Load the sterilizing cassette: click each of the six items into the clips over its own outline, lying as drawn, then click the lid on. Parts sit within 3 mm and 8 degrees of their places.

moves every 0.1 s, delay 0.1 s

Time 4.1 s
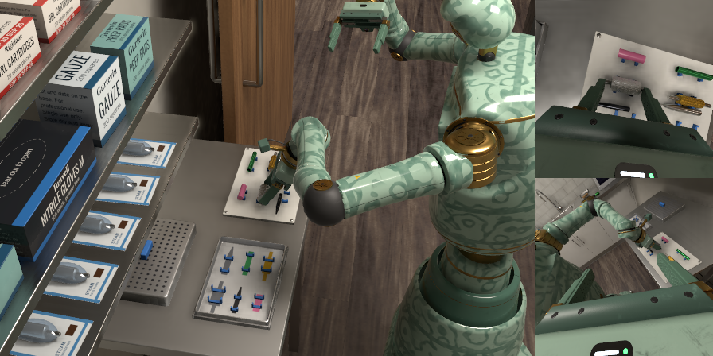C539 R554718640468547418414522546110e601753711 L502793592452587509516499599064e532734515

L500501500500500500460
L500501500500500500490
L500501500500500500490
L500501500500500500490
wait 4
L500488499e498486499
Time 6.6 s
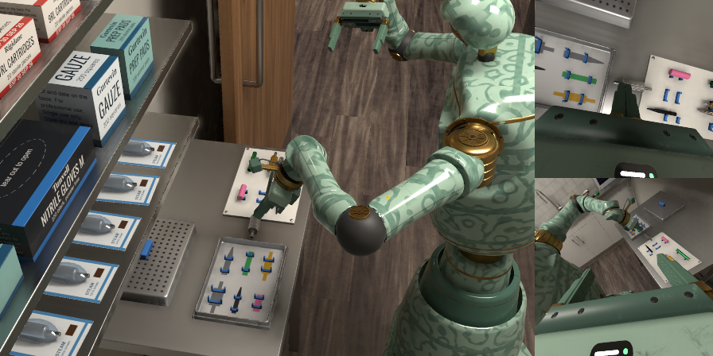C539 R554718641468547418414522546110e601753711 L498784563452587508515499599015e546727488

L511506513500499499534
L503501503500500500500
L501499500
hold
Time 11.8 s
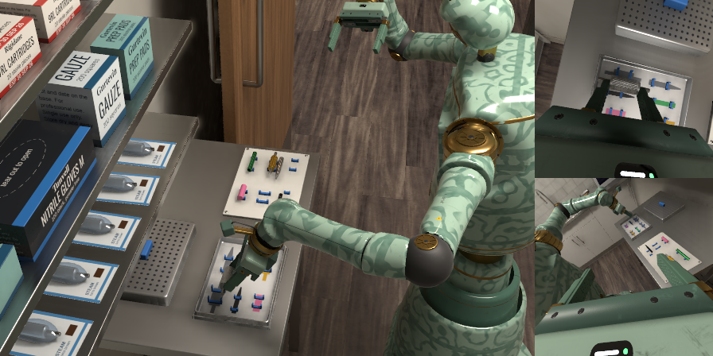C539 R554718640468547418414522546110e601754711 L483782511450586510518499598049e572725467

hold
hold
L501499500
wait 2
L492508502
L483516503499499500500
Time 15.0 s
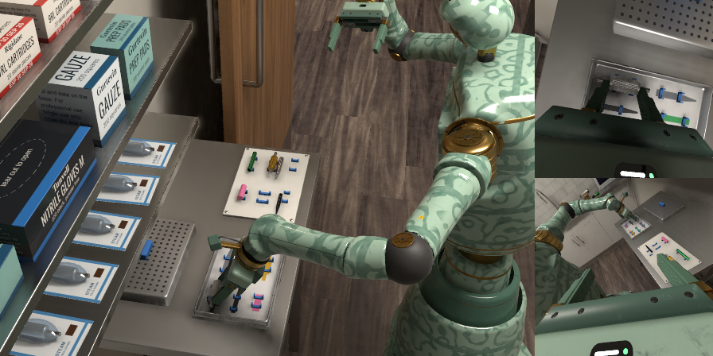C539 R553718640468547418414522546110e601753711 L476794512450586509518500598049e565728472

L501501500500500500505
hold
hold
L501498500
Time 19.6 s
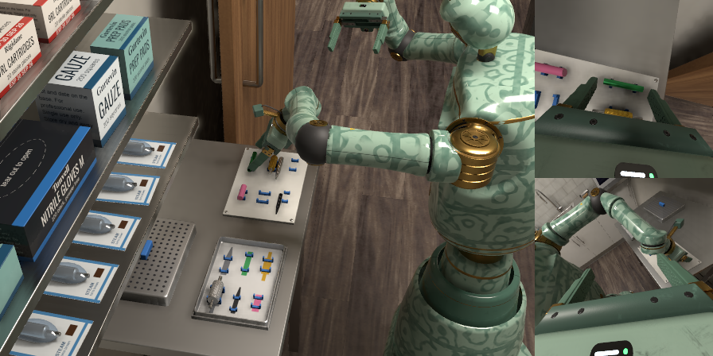C539 R554718641468547418414522546110e601753711 L495792627446583511518499598089e529724551

L494509501
L497505501
hold
hold
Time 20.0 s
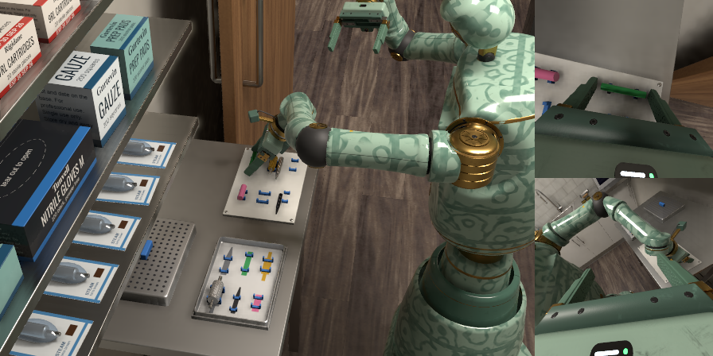C539 R554718641468547418414522546110e601753711 L493796628446583511518498598089e529726553

L500499499500500500460
L500499499500500500460
L500499500500500500460
L501499500500500500490
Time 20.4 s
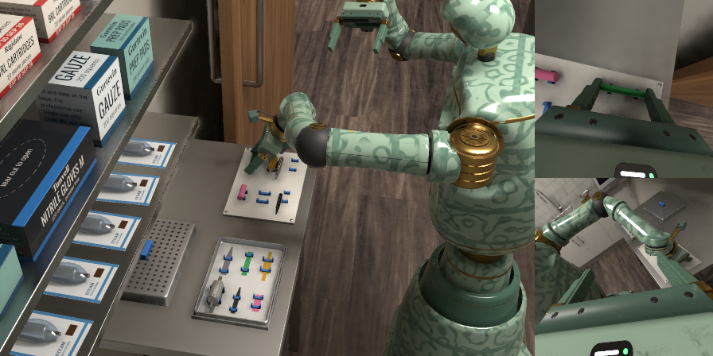C539 R554718641468547418414522546110e601753711 L492796627446583511518499598075e529727553

L501499500500500501490
L500499500500500501490
hold
hold
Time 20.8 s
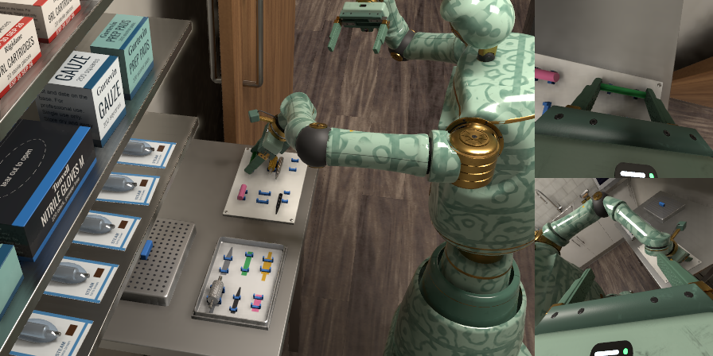C539 R554718641468547418414522546110e601753711 L492796628445583511518499598075e529726553

hold
L501500499
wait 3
L500486498
L501474492500500499500
L502477475
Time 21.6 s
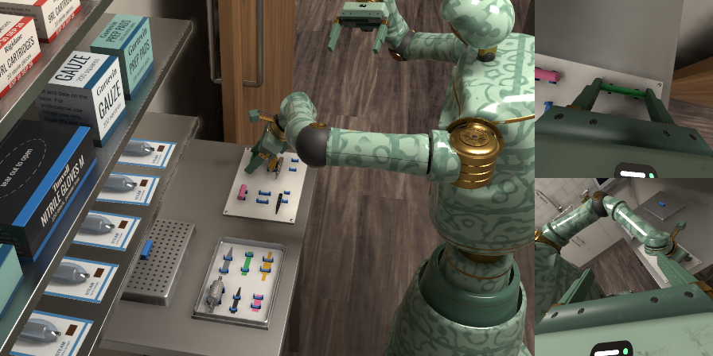C539 R553718641468547418414522546110e601753711 L492794627445583511518499598075e529725552

L502487458500500498500
L502493449
L503495447500500498500
L503496447500500497500
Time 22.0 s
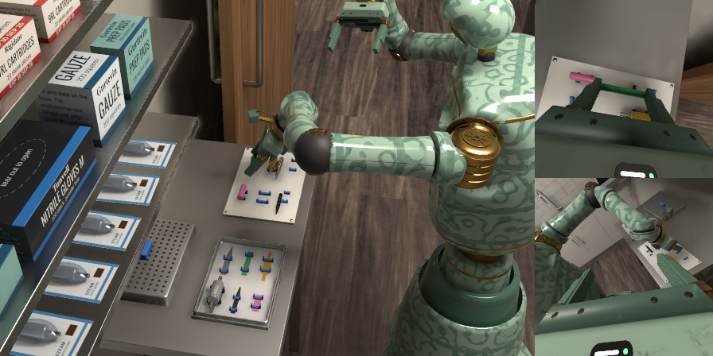C539 R554718640469547418414522546110e601754711 L493786611447584512518498598075e528719535

L503496447500500497500
L503497447499500498500e514494450
L503498446499500498500e518495450
L503499447499500498500e521499452
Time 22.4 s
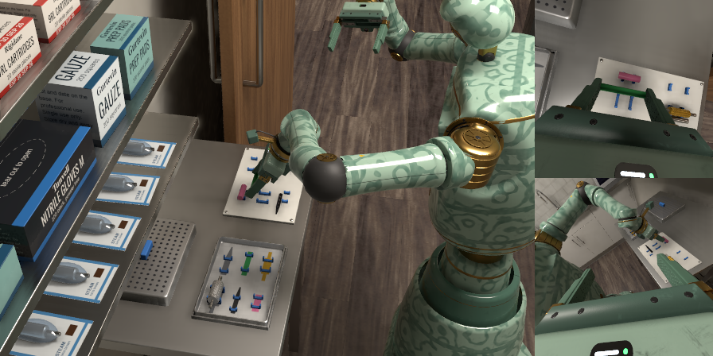C539 R554718641469547418414522546110e601753711 L494785588449585512519497598075e532717512

L503501446499500498500e524501455
L502502446499500498500
L503502447499500498500
L503502448498499498500
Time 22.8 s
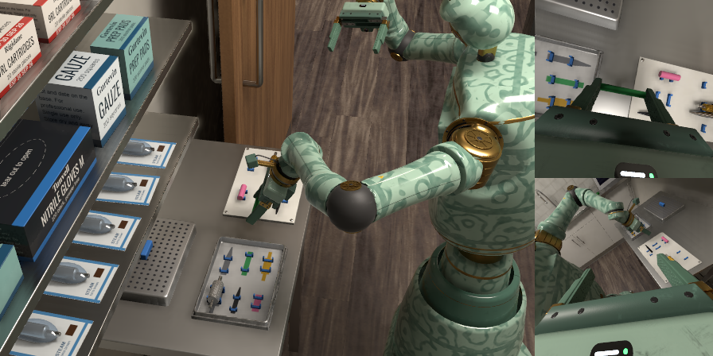C539 R554718640469547418414522546110e601754711 L495785565452587512519497598075e543718491

L503502449498499498500
L503502454499500498500
L503502463
L501501479499500499500
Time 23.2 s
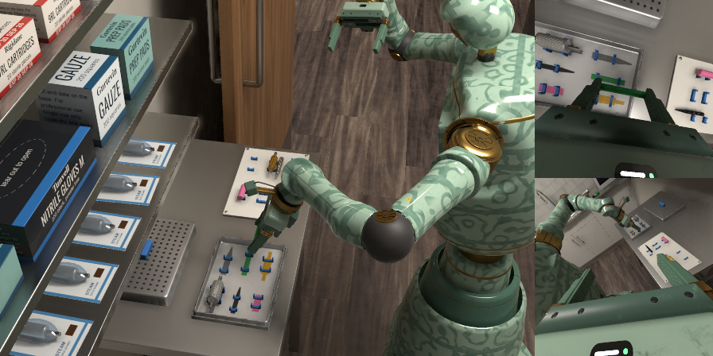C539 R554718640468547418414522546110e601754711 L496786543454588510519498598075e558721476

hold
hold
hold
hold
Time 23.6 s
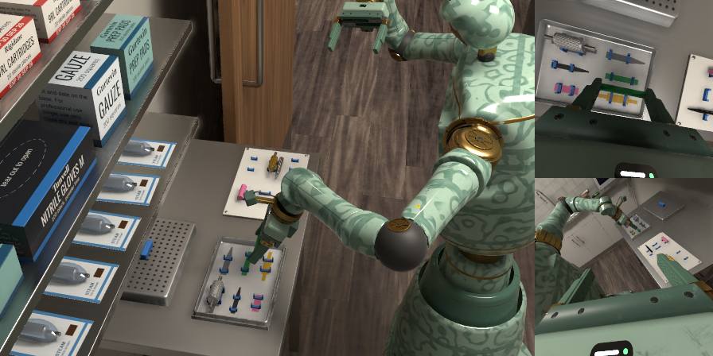C539 R554718641468547418414522546110e601754711 L496786537455589510519499598075e561722474

hold
hold
L494508500500500501500
L487517501
L486520501
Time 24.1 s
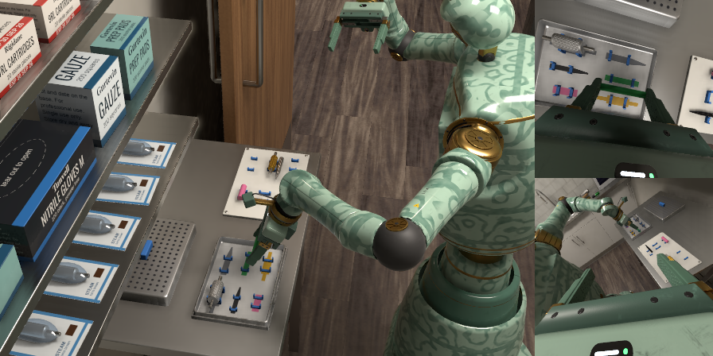C539 R554718640468547418414522546110e601753711 L495789537455589509519499598075e561722474

L490518500500500501500e491501507
L495515500
L498511500
L499511500
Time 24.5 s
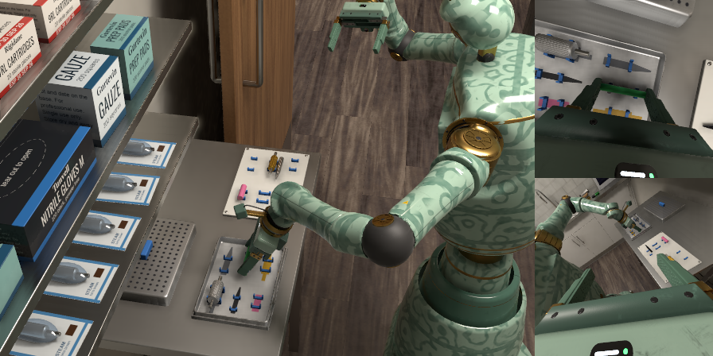C539 R554718640468547418414522546110e601753711 L490796538454588509519499598075e556723477

L499510500
L499510500
hold
hold
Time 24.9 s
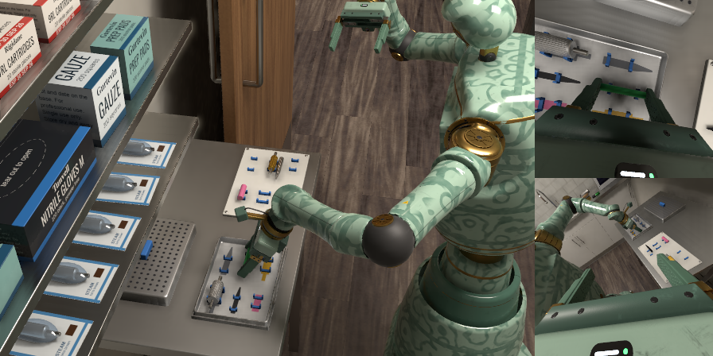C539 R554718640468547418414522546110e601754711 L490798538453588510518499598075e556723478

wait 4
L500503500
L500497500
L500496500
hold
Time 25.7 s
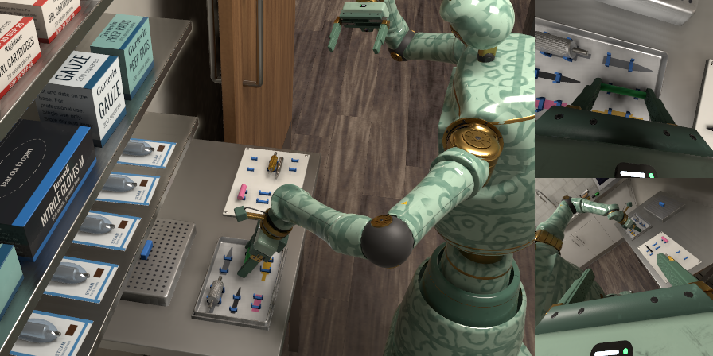C539 R553718641468547418414522546110e601754711 L490798538454588509518499598075e556723478

hold
hold
hold
hold
hold
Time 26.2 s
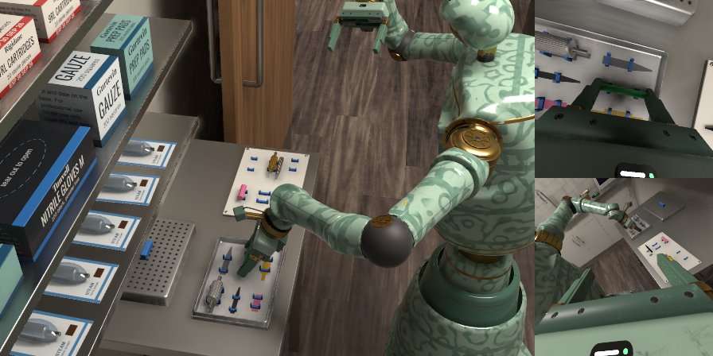C539 R554718640468547418414522546110e601753711 L490797538454588510518498598075e556723477

L501499500
L501501500500500500510
L501501500500500500506
hold
hold
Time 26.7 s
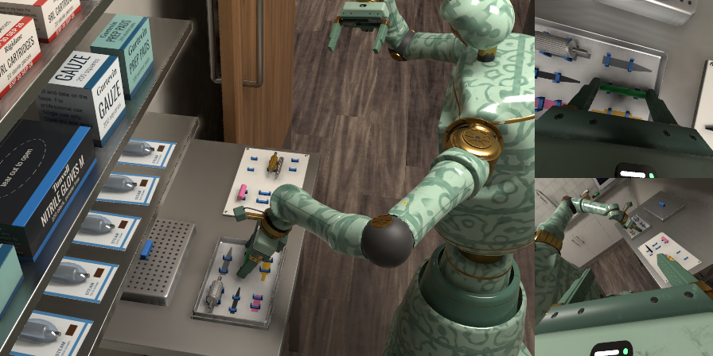C539 R554718640468547418414522546110e601753711 L490797538454588510518498598081e556723477

L501498500
L501486503
L501475509
L501475526500500501500
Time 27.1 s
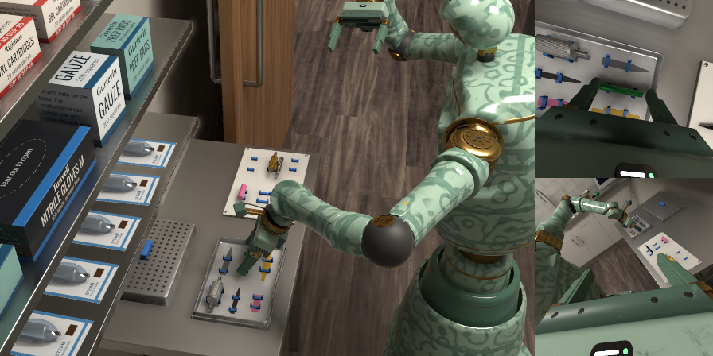C539 R554718640468547418414522546110e601754711 L490793539454588510518498598081e556723477

L502481543500499502491e475489524
L502486551500499502500e470488531
L503489553501500502493e470491536
L503493554e471493539
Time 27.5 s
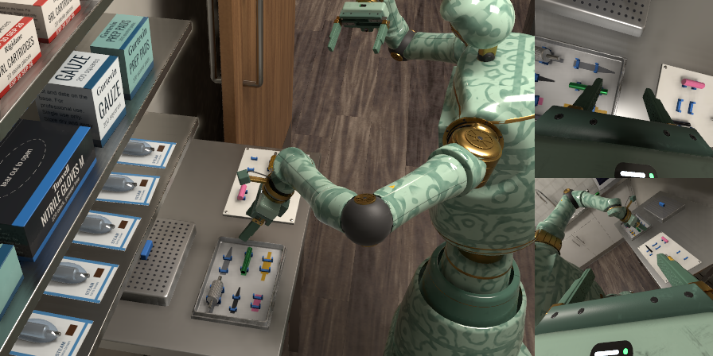C539 R554718641468547418414522546110e601753711 L491786558452587510518499598066e547718486

L503495554500500502496
L503498554500500502500
L503501553501500502500
L503502546501500502500
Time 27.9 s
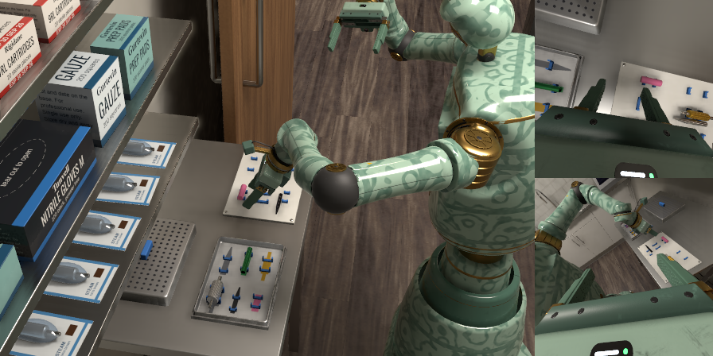C539 R554718641468547418414522546110e601753711 L492784582450586510518499598062e535716505

L503501536
L502501521500500501500
hold
hold
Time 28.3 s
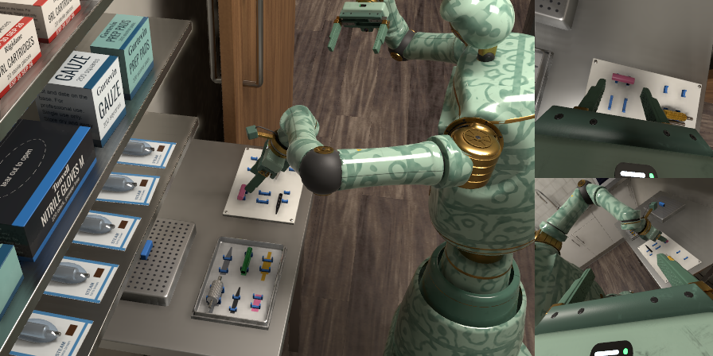C539 R554718641468547418414522546110e601753711 L493785595448585510517499599062e530717520

hold
hold
hold
hold
L494507500
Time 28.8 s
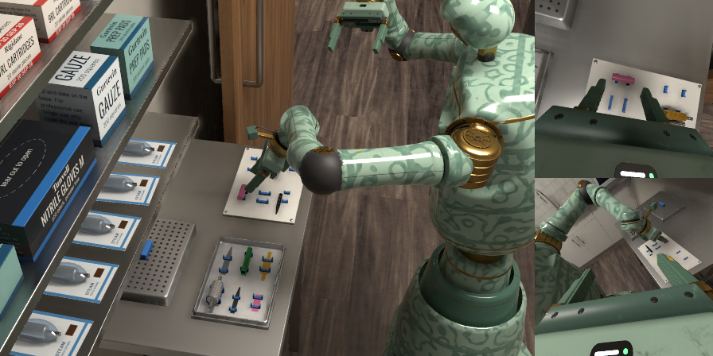C539 R554718641468547418414522546110e601753711 L493785595448585510517499598062e530717520

L489514501499501499500e498505507
L488517502498501499500
L490515502
L493513500
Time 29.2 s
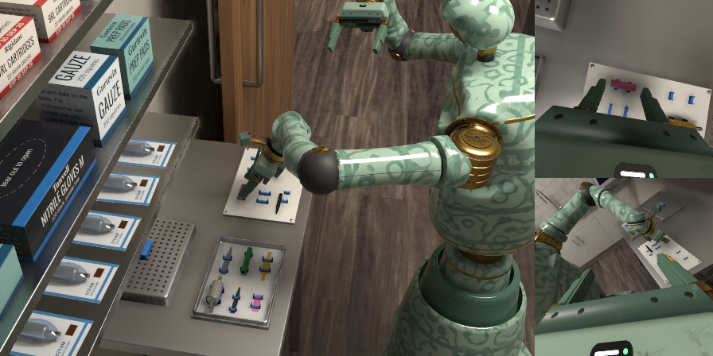C539 R553718641468547418414522546110e601754711 L489791595449586509518501598062e529720522

L495509500
L497505500
hold
hold
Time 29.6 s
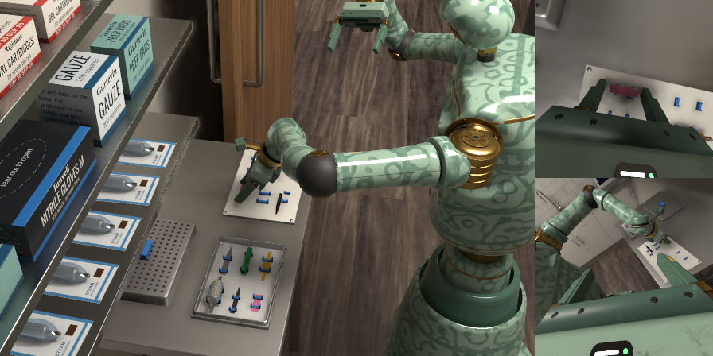C539 R554718641468547418414522546110e601753711 L487795596449586509518500598062e529723524

L501499500500500500460
L500499500500500500460
L500499500500500500460
L501499500500500500490
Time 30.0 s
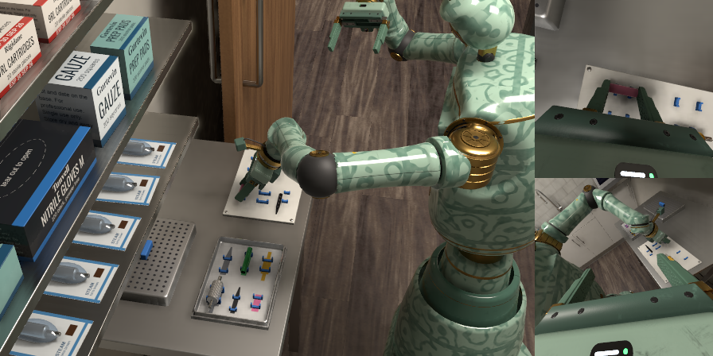C539 R554718640468547418414522546110e601754711 L487795596449586509518500598047e529723524

L501500500500500501490
L500500500500500501490
hold
hold
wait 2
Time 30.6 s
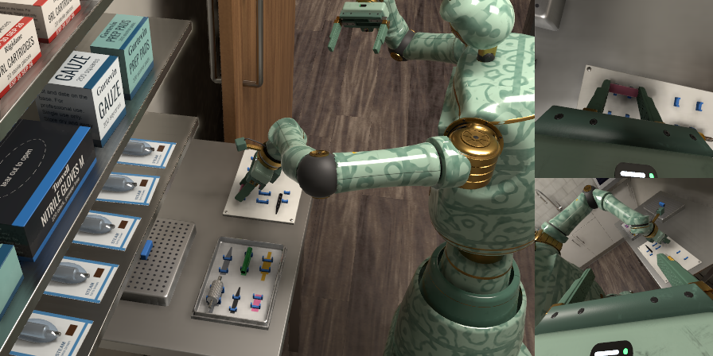C539 R554718640468547418414522546110e601754711 L487795596448585509518501598047e529723524

L501486497
L502475491
L505478474500500499500
L508488458500500498500
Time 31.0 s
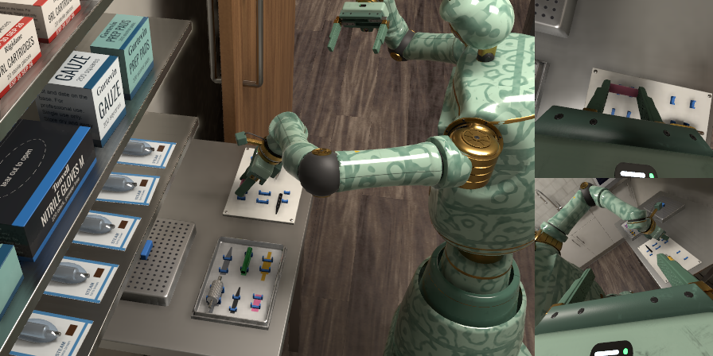C539 R554718641468547418414522546110e601754711 L487788593448585509518501598047e529720521

L510494450
L510496448500499499500
L510498448500499498500e525497454
L510498449
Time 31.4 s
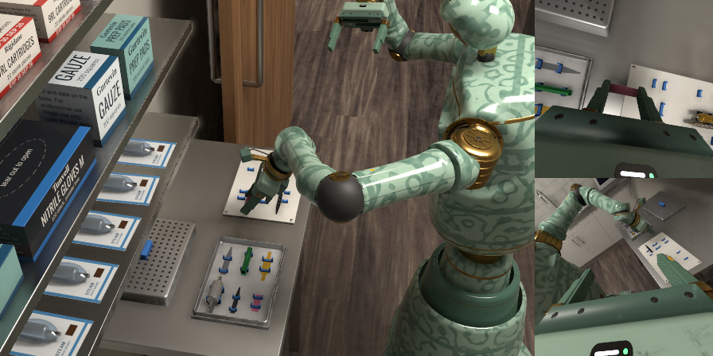C539 R554718640469547418414522546110e601754711 L491786571450586509518500598047e537718501

L511498448499500498500
L510499447
L510501447500500498500
L510501447
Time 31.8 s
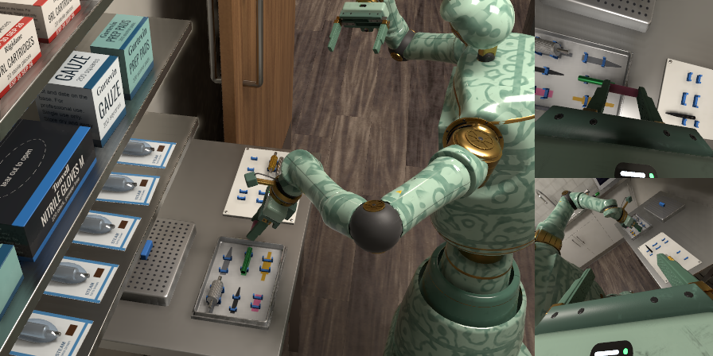C539 R554718641469547418414522546110e601754711 L495785548452587509518500598047e551719482

L510501448500500499500
L511502449
L510502449500499498500
L510503449
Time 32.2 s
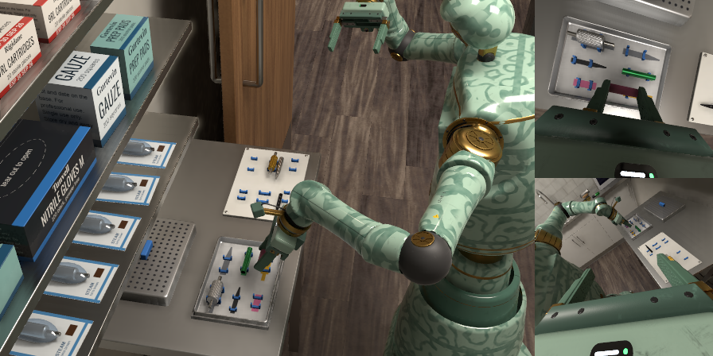C539 R554718640469547418414522546110e601754711 L500786525453588510518499598047e571724468

L509503456
L507502464500500499500e529510493
L504501479
hold
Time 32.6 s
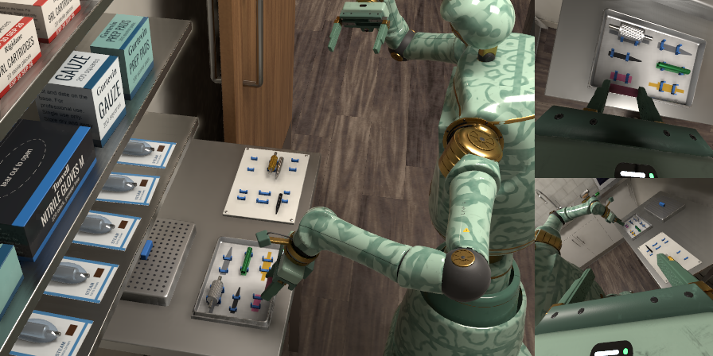C539 R554718640468547418414522546110e601754711 L503787507455588510518498598047e587728462

hold
hold
hold
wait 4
L492507502499500501500
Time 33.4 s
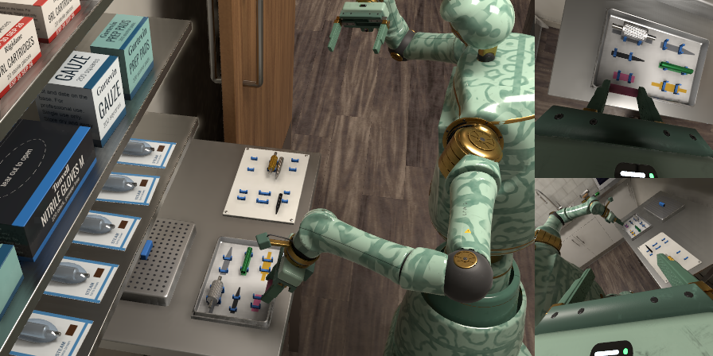C539 R554718640468547418414522546110e601753711 L503787507455589510518498598047e588729462

L484514504
L485516504
L489516503500501501500
L494514501
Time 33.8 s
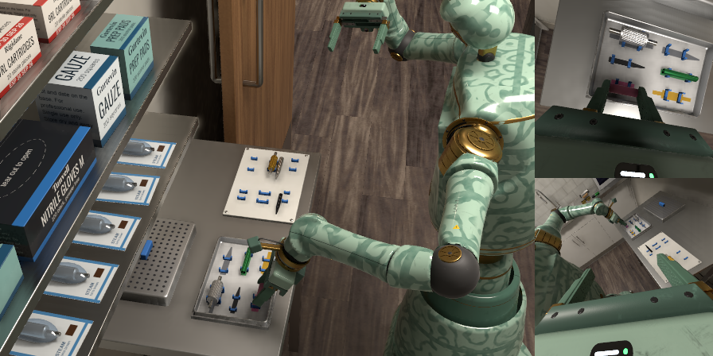C539 R553718640468547418414522546110e601753711 L498792508454589509518499598047e582727464

L498511500
L499511500
L499511500
L499512500
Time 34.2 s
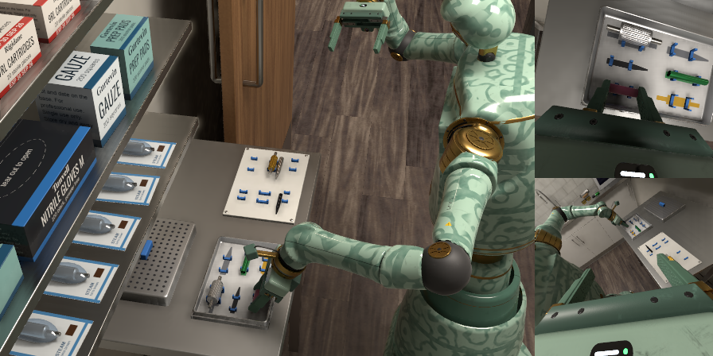C539 R554718640468547418414522546110e601753711 L496796509453588510518499598047e579726464

hold
L499511500500500498500
hold
L499511500
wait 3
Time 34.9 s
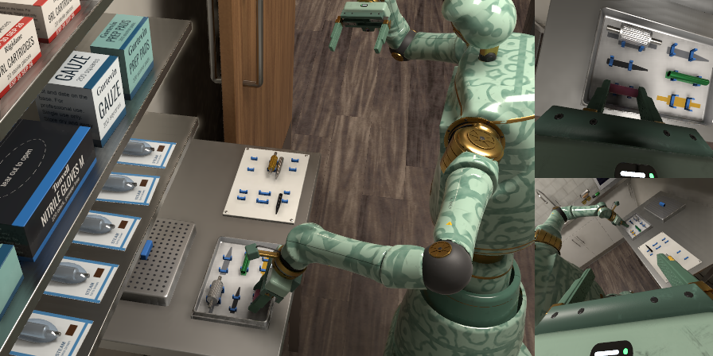C539 R554718641468547418414522546110e601754711 L496797509452587509518500598047e579726464

L500504500
L500497500
L500496500
hold
hold
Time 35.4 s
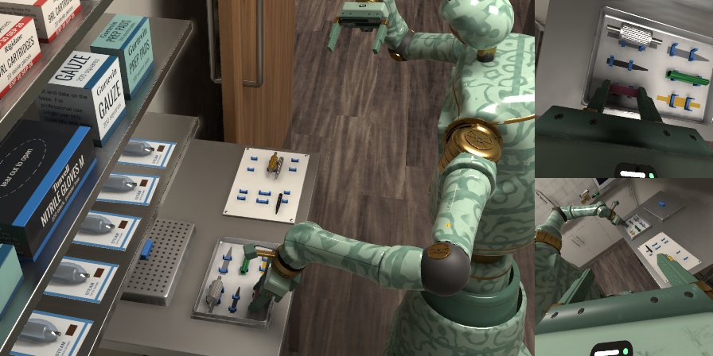C539 R553718640468547418414522546110e601754711 L496796508454588509519499598047e579727464

hold
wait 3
L501499500
L501501500500499501510
L500501500500499501506
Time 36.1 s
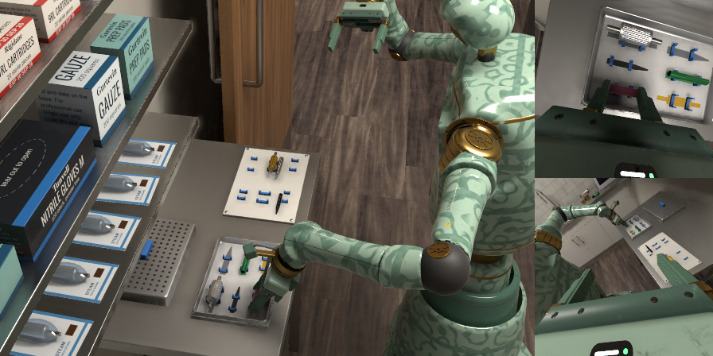C539 R554718640468547418414522546110e601753711 L496796508454588509519500598047e579726464

L501498501500500500500
L501487503
L502476509500500499500
L504477526500500498500
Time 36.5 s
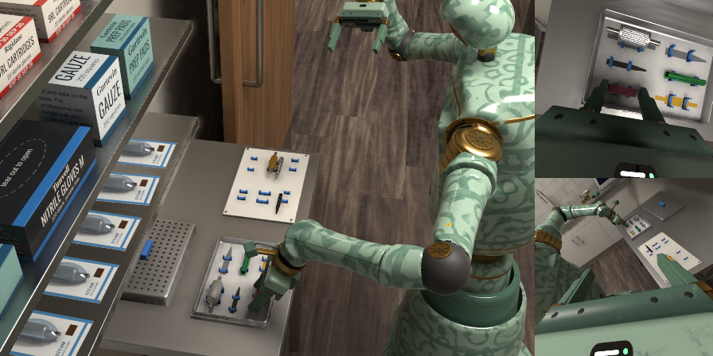C539 R554718640468547418414522546110e601753711 L496794509453588509518500598053e580726464

L505485544500500498500
L505490552500500497503
L506491553500500497505
L507491554500500497500e461485523
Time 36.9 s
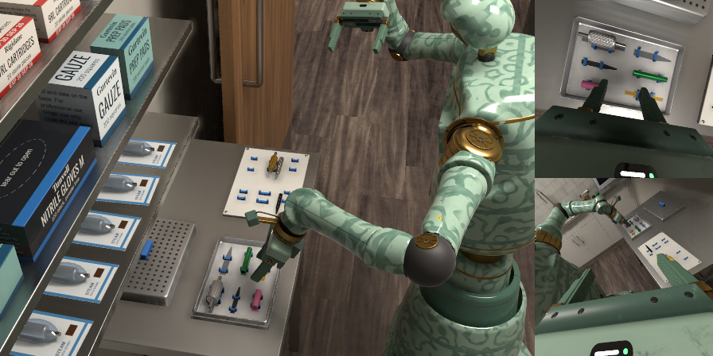C539 R554718640468547418414522546110e601753711 L498786525456590509518499598056e571724468

L507492553500500497500e461486528
L507492553499500497500e460487534
L507495554499500497504e461489538
L507495554500500498500e464488542
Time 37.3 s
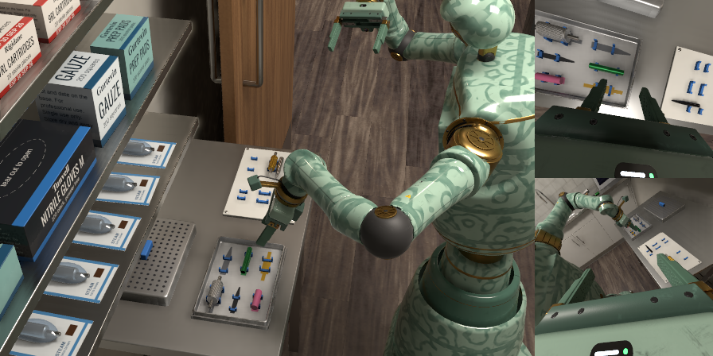C539 R554718640468547418414522546110e601753711 L501783549460592508518500598058e553718480

L507495553500500497500
L507496553500500497500
L507498554500500497500
L507499553500500497500
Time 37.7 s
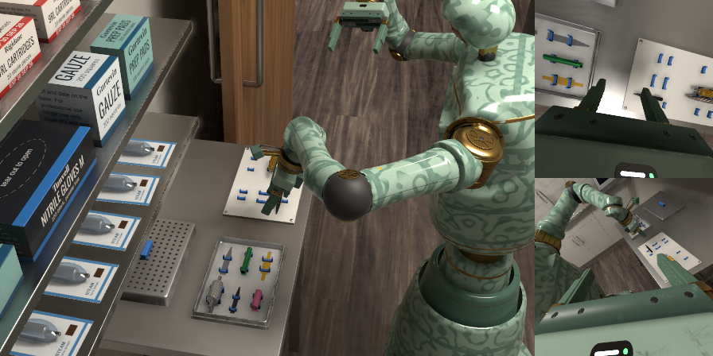C539 R554718640468547418414522546110e601753711 L504781573464593506517500598062e538713500

L507499553500500498500
L507501553500500498500
L507501554499500498500
L507501553499500498500e494501553
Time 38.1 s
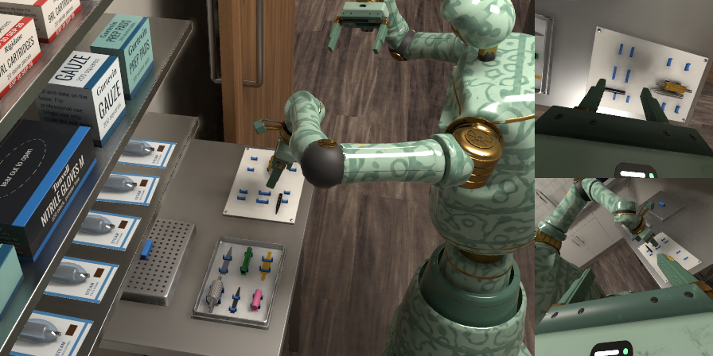C539 R554718640468547418414522546110e601753711 L507782597469595505517500599062e530713523

L507501552500500497500e498502552
L506501546e502502545
L505500538500500499500
L503500521
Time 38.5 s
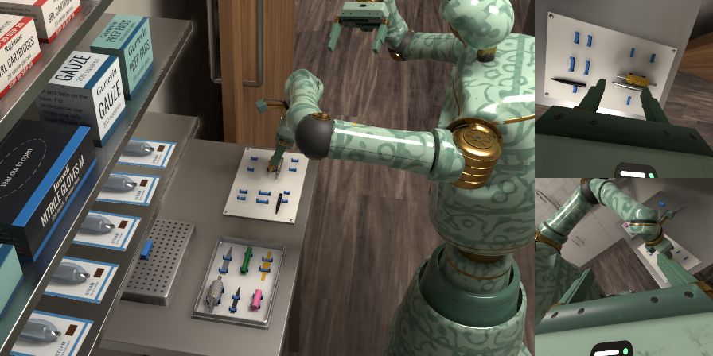C539 R553718641468547418414522546110e601753711 L510783619472596503516501599062e528714546

L500500506501501500500
hold
hold
L501499500500500500500
